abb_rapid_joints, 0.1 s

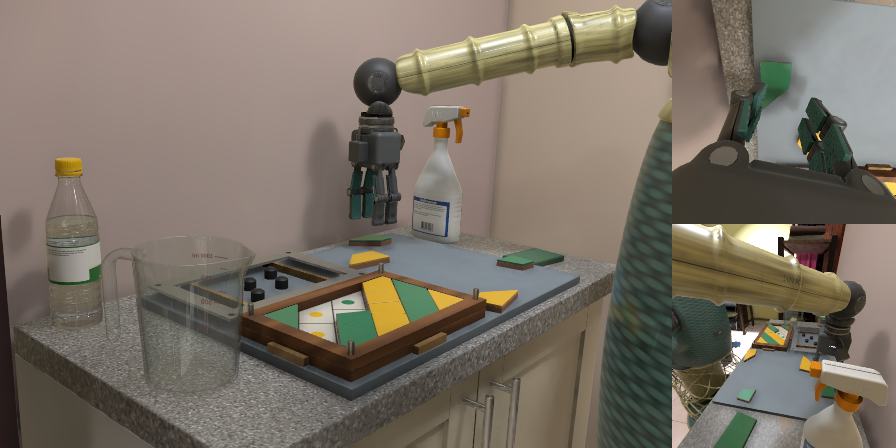R joints 122 27 59 93 -60 -76 -39, 781 -69 81, -2 1 -100, -100 -5 2, 53. Torso joints 477. Camera -199 655 339, 81 -54 -23, -54 -84 3
MoveAbsJ [122.3,27.2,59.1,92.8,-60.4,-75.8,-39.0], vmax, fine, tool0;
g_MoveTo 53.4;
Set_torso [477.5];

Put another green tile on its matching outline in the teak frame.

MoveAbsJ [120.2,28.7,60.1,91.0,-62.9,-76.6,-50.7], vmax, fine, tool0;
Set_torso [476.6];
